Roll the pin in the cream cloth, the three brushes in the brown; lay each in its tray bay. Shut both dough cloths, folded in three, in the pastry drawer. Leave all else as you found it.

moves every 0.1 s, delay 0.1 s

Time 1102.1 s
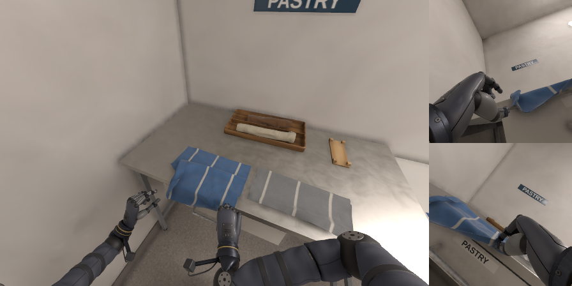C540 R510643327505564576504424564000t513540625i517551626m506545562r490543556l478541551e584608281 L442651345569508572506598483021t515478624i516428625m506456574r490460566l478461560e403624248 E511540

L499501503496506496500t501487498i501514498m500500498r500500498l501500499
L500501503495506496500t500496500i500503500m500501500r500501500l501500500
L500502503495507497500t500492499i500508498m500500499r500500499l500500499
L499502503496507497500t499504501i499495501m500500501r500500501l500500501
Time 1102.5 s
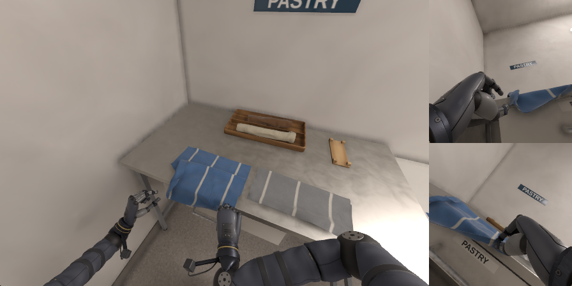C540 R510643327505564576504424564000t513540625i517551626m506545562r490543556l478541551e584608281 L442652347576509565510596475011t516472623i516436624m506457573r490460565l479461559e402623252 E511540

L499501503496506497500
L500501503495506497500
L500501503496506497500
L500501502497505498500
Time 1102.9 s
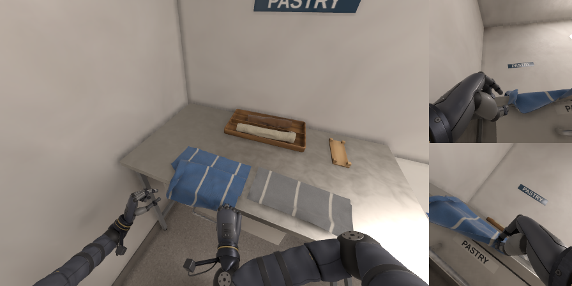C540 R510643327505564576504424564000t513540625i517551626m506545562r490543556l478541551e584608281 L442653348582509556512594468016t515475624i515432625m506457574r490460566l479461560e402623256 E511540

L500501502498503498500
L500500501499501499500
L500500500
hold
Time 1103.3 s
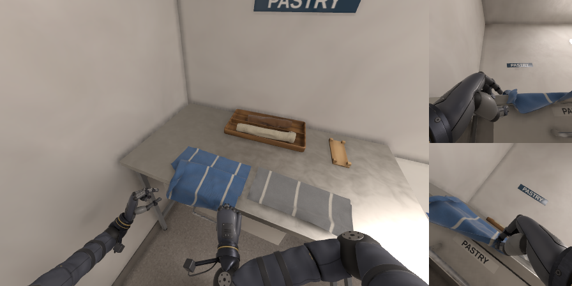C540 R510643327505564576504424564000t513540625i517551626m506545562r490543556l478541551e584608281 L442653348585508552513592464017t515476624i515431625m506457574r490460566l479461560e402622259 E511540

hold
hold
L500500501499499499500t501499500i500501500
L501501501498498498500t501492499i501507499m500500499r500500499l500500499
L502502501498496497500t501497500i500503500m500500501r500500501
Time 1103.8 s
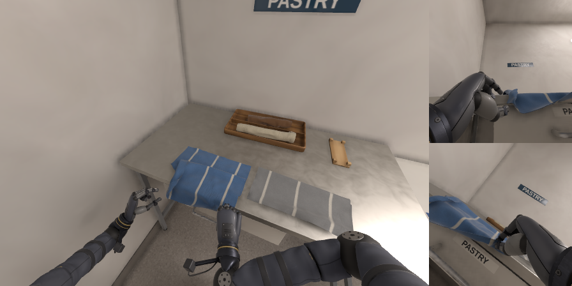C540 R510643327505564576504424564000t513540625i517551626m506545562r490543556l478541551e584608281 L442653348585508553514592463016t515475624i515432625m506457574r490460566l479461560e402622259 E511540

L502502501498495496500t501492498i501507498m500500499r500500499
L503502501497495495500t501484495i502516495m500500497r500500497l501499498
L504502502497495495500t500499500i500502500m500499500r500500499l501500500
L504502503497494495500t500495499i500505499m500500499r500500499l500500499
